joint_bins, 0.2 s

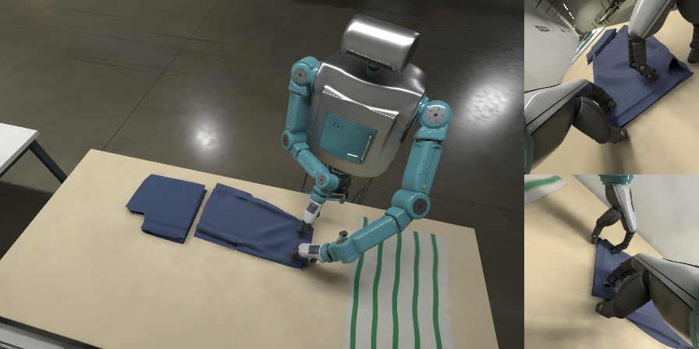R joints 18 0 -55 94 -26 -82 62, 412 16 837, 8 -1 -100, 99 -11 8, 46, tips 15 16 124, 21 76 126, 4 77 125. L joints 49 17 -53 58 78 -53 -55, 538 66 838, 3 -9 -100, -32 94 -9, 47, tips 15 -16 125, 21 -78 125, 4 -78 125. Torso joints 381. Base. Camera 995 156 1951, -51 -32 -80, -54 84 1

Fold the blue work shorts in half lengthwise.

128 127 128 125 128 130 129 122 128 128 128 128 128 128 128 128 128 128 125 129 122 130 129 123 126 128 128 128 128 128 128 128 128 128 128 128 128 128
